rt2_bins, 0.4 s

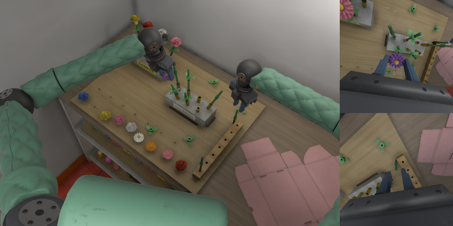R 818 -93 948, -1 0 -100, -66 -75 1, 27. L 825 215 1021, 14 -25 -96, -37 -91 18, 42. Base. Camera 6 -60 2017, 54 17 -83, 31 -95 0

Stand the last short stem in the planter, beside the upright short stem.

0 127 129 126 128 128 128 192 128 129 127 128 128 128 166 128 128 128
